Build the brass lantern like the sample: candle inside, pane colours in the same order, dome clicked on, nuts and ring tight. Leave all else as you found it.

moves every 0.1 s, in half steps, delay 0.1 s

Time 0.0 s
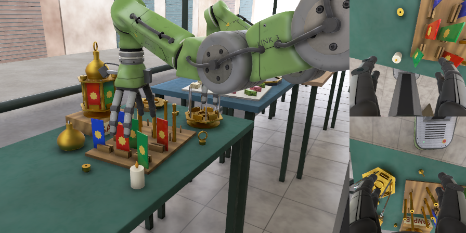C519 R534563490500600500467500406126t518426647i518574647m482574647r482426647e582527437 L474563426500600500534500594126t518574647i518426647m482426647r482574647e525516370

R502498498 L502498498
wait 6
L502498496
hold
hold
R498500494 L502496498t500499500i500501500m500501500r500499500
R484500478t500506500i500494500m500494500r500506500 L502476498t500494500i500506500m500506500r500494500
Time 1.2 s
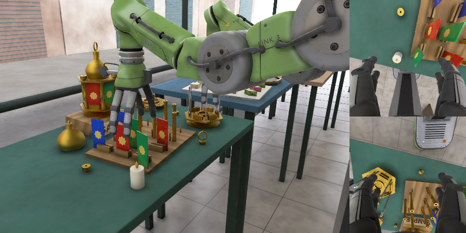C519 R534563490500600500467500406126t518426647i518574647m482574647r482426647e582527437 L475563426500600500534500594126t518574647i518426647m482426647r482574647e526516370

R468498460500502500500t500512500i500489500m500489500r500511500e506494498 L498456494t500488500i500512500m500512500r500488500e498492502
R454498442500508500500t500511500i500489500m500489500r500511500e506494500 L484450472500494500500t500489500i500512500m500512500r500488500
R444498428500514500500t500509499i500490499m500490499r500511499 L470458448500488500500t500491500i500511500m500511500r500489500
R434498418500516502500t500506500i500489500m500489500r500511500 L456474426500480500500t500494500i500511500m500511500r500489500e494476472
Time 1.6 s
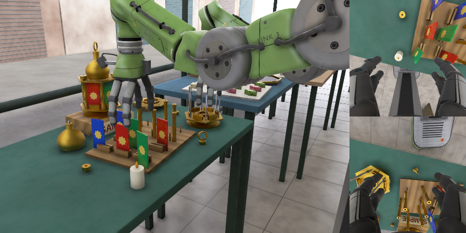C519 R528563483501600500464500407111t518437647i518564647m482564647r482436647e583527436 L473556424499600500532500595110t518563647i518437647m482437647r482563647e525514369

R430498412500518502500t500505500i500489500m500489500r500511500 L448492412500472500500t500495500i500511500m500511500r500489500
R430498410500518502500t500506500i500488500m500488500r500512500 L446498406500470500500t500495500i500511500m500511500r500489500
R430498410498518502500t500507500i500489500m500489500r500511500 L446500408500470500500t500493500i500511500m500511500r500489500
R430498410498518502500t500508500i500489500m500489500r500511500 L446500410498470500500t500492500i500511500m500511500r500489500
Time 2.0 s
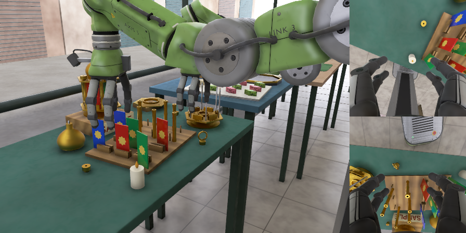C519 R513563465500600501453501412091t518444647i518551647m482551647r482449647e580529439 L463553406500600501515500599090t518556647i518450647m482450647r482550647e523511363

R430496412498518502500t500508500i500488500m500488500r500512500 L448500412498470500500t500491500i500512500m500512500r500488500
R432496410498518502500t500508500i500488500m500488500r500512500 L452498418498472500500t500491500i500512500m500512500r500488500
R432496410498518502500t500509500i500489500m500489500r500511500 L456498424500476500500t500491500i500512500m500512500r500488500
R432498410498518502500t500509500i500495500m500495500r500505500 L462500434500480500500t500492500i500512500m500512500r500488500
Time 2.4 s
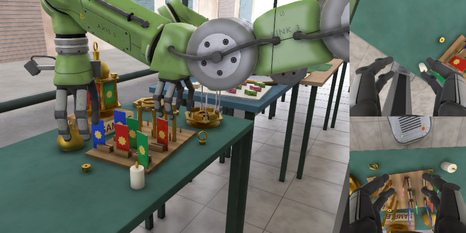C519 R498563446500600501442501419067t518454647i518537647m482537647r482463647e570528440 L451553388500600500493500600066t518545647i518463647m482463647r482537647e520511358

R432498410498518502500t500510500i500496500m500496500r500504500 L468498446498482502500t500490500i500512500m500512500r500488500
R434498412498518502500t500503500i500494499m500494499r500506499 L476498458498486502500t500488500i500506500m500506500r500494500
R438500416498518502500t500514497i500476493m500476493r500523493 L482498466500490500500t500488500i500505500m500505500r500495500
R448516428498516502500t500504500i500499500m500499500r500500499 L490500480500494500500t500494499i500502499m500502499r500498499
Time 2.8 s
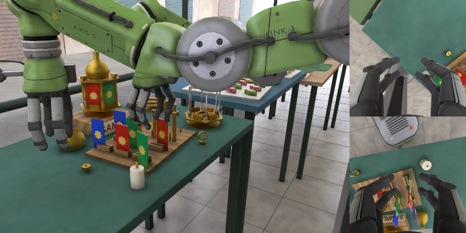C519 R484563427500600501431501427050t518464647i518530647m482530647r482470647e555528436 L444553376500600500480500598041t518533647i518476647m482476647r482524647e516510355

R460534446498514502500t500503500i500501501m500501501r500499501 Lt500491497i500516495m500516495r500484495
R478544468498510502500t500498501i500512503m500512503r500488503 Lt500497500i500501500m500501500r500499500
R490546488 L504496502t500495499i500506498m500506498r500494498
R498540500 Lt500485495i500516493m500516493r500484493
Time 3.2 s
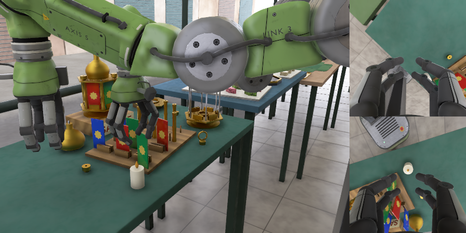C519 R475570414501600501424501435040t518470646i518526646m482526646r482474646e546531431 L442553373500600500477500597022t518523645i518485645m482485645r482515644e515510354

R502530502 Lt500499500i500495501m500495501r500505501
R502518502 Lt500503502
R502510502
hold
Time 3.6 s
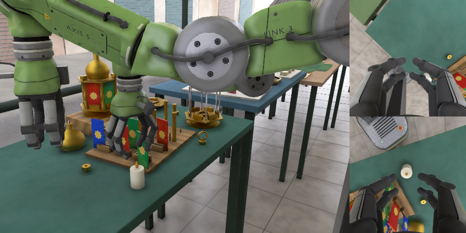C519 R475577414500600500424500435044t518470646i518530647m482530647r482470646e547534431 L443553373500600500477500597018t518519645i518484645m482484645r482516645e515510354

hold
hold
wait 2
R504498502 L504498504
hold
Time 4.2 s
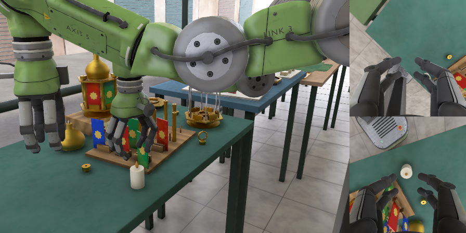C519 R474577414500600500424500435044t518470646i518530647m482530647r482470646e547534431 L443553373500600500477500597027t518522647i518478646m482478646r482522646e515510354

R504498500
hold
hold
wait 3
R510518496t500504500i500495500m500495500r500505500
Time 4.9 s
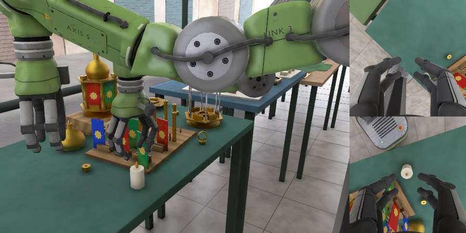C519 R475577414500600500424500435044t518470646i518530647m482530647r482470646e548534432 L443553373500600500477500597027t518522647i518478646m482478646r482522646e515510354

R516536492
R514548494t500504500
R506546498t500504500i500494499m500494499r500505499
R502540500t500513496i500481494m500481494r500519494
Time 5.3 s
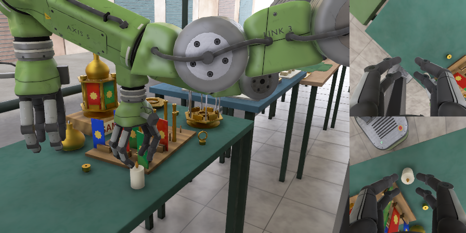C519 R477584413500600500424500435036t518473646i518525647m482525647r482474646e550536432 L443553373500600500477500597027t518522647i518478646m482478646r482522646e515510354

R502528500t500502499i500496499m500496499r500504499
R502520500t500498501i500505501m500505501r500496501
R504514502i500511503m500511503r500490503
Ri500508502m500507502
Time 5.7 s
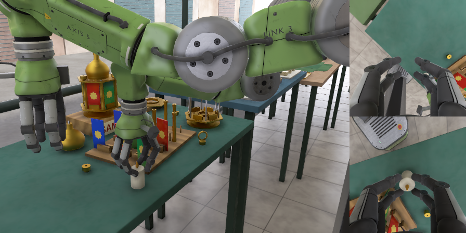C519 R477590413500600500424500435024t518478645i518518645m482518645r482481645e551537432 L443553373500600500477500597027t518522647i518478646m482478646r482522646e515510354

Ri500503501r500498501
R502498500
Ri500499500
Rt500503500i500497500m500497500r500502500
Rt500505500i500495500m500495500r500505500
Rt500505500i500495500m500495500
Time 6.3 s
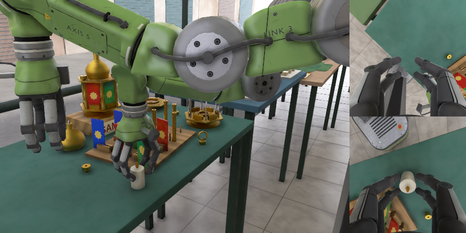C519 R477591413500600500424500435032t518476647i518524647m482525647r482476647e551537432 L443553373500600500477500597027t518522647i518478646m482478646r482522646e515510354

Rt500505500i500495500m500495500r500505500
Rt500505500i500495500m500495500r500505500
Rt500505500i500495500m500495500r500505500
Rt500505500i500495500m500495500r500505500
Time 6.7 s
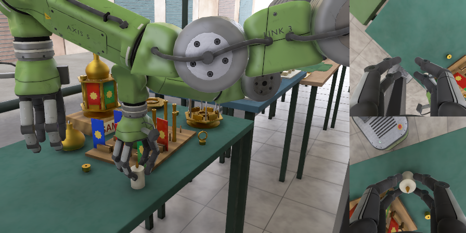C519 R477591413500600500424500435020t518483647i518519647m482518647r482481647e551537432 L443553373500600500477500597027t518522647i518478646m482478646r482522646e515510354

Rt500500499i500497500m500499500r500505500
Rt500503498i500495498m500495498r500504498
Rt500509496i500486494m500486494r500512495
Rt500515494i500479490m500479490r500519491
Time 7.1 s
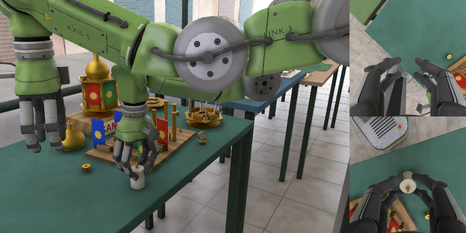C519 R477591413500600500424500435016t518484646i518517647m482517647r482484647e551537432 L443553373500600500477500597027t518522647i518478646m482478646r482522646e515510354

Rt500512496i500484494m500484494r500515494
Rr500515494
Rm500486495
Ri500485494
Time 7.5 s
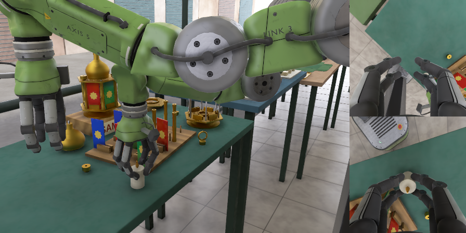C519 R477592413500600500424500435012t519487646i518514646m482514646r482486646e551537432 L443553373500600500477500597027t518522647i518478646m482478646r482522646e515510354

hold
hold
R502474500
R502448500
R502424500i500484493m500484493r500515493
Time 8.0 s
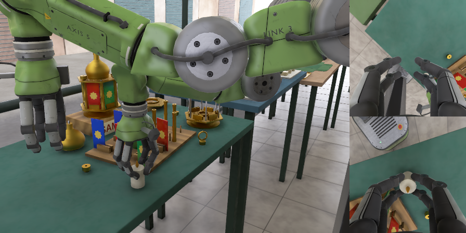C519 R477590413500600500424500435012t519487646i518515646m482514646r482486646e551537432 L443553373500600500477500597027t518522647i518478646m482478646r482522646e515510354

R502408500t499512495i500481492m500482492r500518492
R500394500t499514494i500479490m500480491r500520491
R502392502500502498500t499515493m500479490r500521490
R502404510i500479490
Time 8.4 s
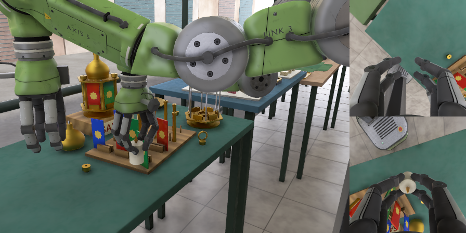C519 R477571413499600500424499435011t519487646i518514646m482514646r482486646e548533431 L443553373500600500477500597027t518522647i518478646m482478646r482522646e515510354

R506416520502502498500
R512430538502504500500
R518452568500504500500
R524472596
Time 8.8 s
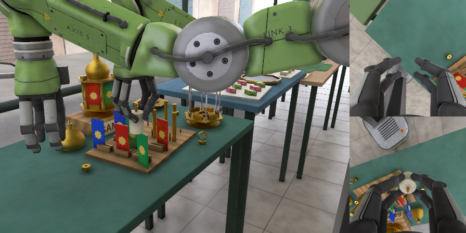C519 R478553417500600501423500436011t519487646i518514646m482513646r482487646e548519432 L443553373500600500477500597027t518522647i518478646m482478646r482522646e515510354

R526486608500502500500
R526494610502504500500
R526496608502504500500
R528496608502504500500
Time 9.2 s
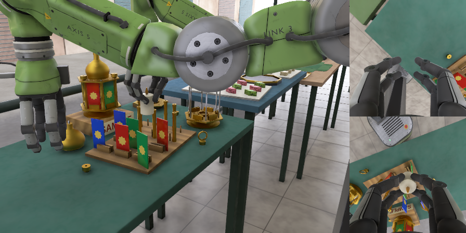C519 R482550439500600500421500438011t519487646i518514646m482513646r482487646e555515439 L443553374500600500477500597027t518522647i518478646m482478646r482522646e515510354

R532494606
R536494606502504500500
R542496604
R546496602502504500500
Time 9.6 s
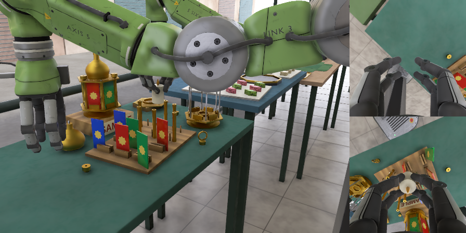C519 R489549461500600500420499440011t519487646i518514646m482513646r482487646e559514444 L443553373500600500477500597027t518522647i518478646m482478646r482522646e515510354

R550496600
R554494598502504498500
R558496596
R558494594502504500500
